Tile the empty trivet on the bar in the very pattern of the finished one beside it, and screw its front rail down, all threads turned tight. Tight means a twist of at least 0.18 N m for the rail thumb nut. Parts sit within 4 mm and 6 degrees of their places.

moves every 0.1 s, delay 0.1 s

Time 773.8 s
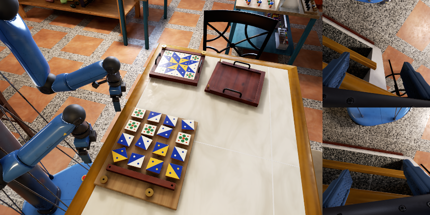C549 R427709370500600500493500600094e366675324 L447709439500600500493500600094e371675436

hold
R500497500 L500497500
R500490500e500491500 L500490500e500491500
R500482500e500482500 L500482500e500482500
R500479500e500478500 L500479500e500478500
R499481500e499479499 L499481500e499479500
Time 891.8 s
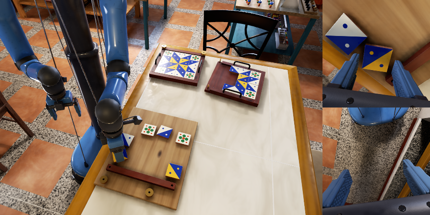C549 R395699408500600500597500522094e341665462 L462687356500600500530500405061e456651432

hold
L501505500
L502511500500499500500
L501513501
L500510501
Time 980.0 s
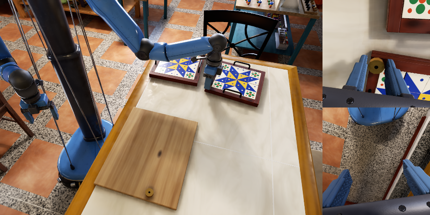C549 R371699403500600500597500522094e317665457 L557687449500600500522500598034e481647464

L500500500500446500500
L500500500500446500500
L500500500500446500500
L500500500500445500500
L500499500500446500500
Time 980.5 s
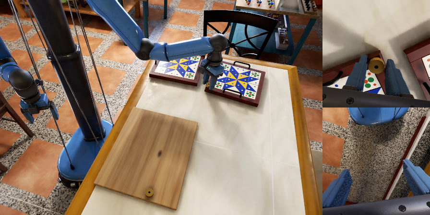C549 R371699403500600500597500522094e317665457 L557688449500600500428499569034e481647464

L500499500500446500500
L500500500500446500500
L500500500500445500500
L500500500500445500500
L499500500500446500500
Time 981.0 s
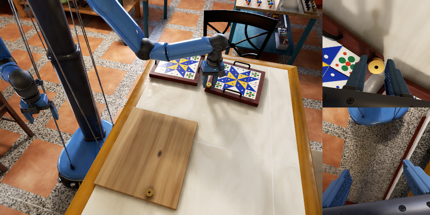C549 R371699403500600500597500522094e317665457 L557688449499600500404499473034e482647464

L499499500500446499500
L500499500500446499500
L500500500500458500500
L500500500500479500500
L500500500500495500500
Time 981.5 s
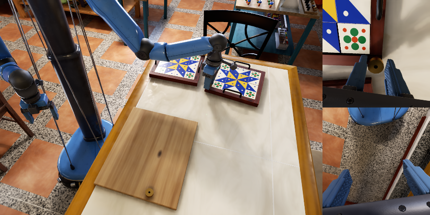C549 R371699403500600500597500522094e317665457 L557687449500600500451500413034e481647465

hold
L500499500500501500483
hold
L500500501500500500500
hold
hold
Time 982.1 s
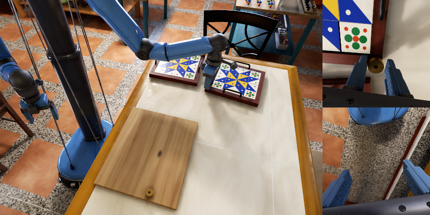C549 R371699403500600500597500522094e317665457 L557687449500600500451500413029e481647465

hold
L499500500500512500500
L499500500500534500500
L499500500500549500500
L499500500500554500500
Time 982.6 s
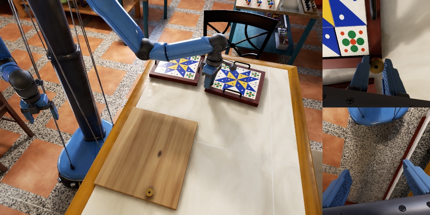C549 R371699403500600500597500522094e317665457 L557687449500600500425500434026e481647465

L500500500500554500500
L500500500500554500500
L500500500500555500500
L500500500500555500500
L500500500500554500500
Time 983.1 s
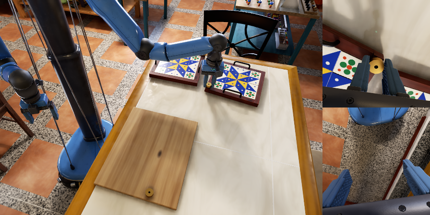C549 R371699403500600500597500522094e317665457 L557687449500600500405500530026e481647465

L500500500500554500500
L500500500500554500500
L500500500500555500500
L500500500500555500500
L500500500500554500500
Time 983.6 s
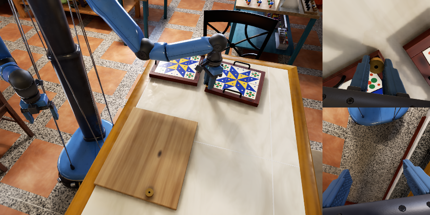C549 R371699403500600500597500522094e317665457 L557688449500600500477500597026e481647465

L500500500500554500500
L500500500500555500500
L500500500500555500500
L500500500500554500500
L500500500500554500500
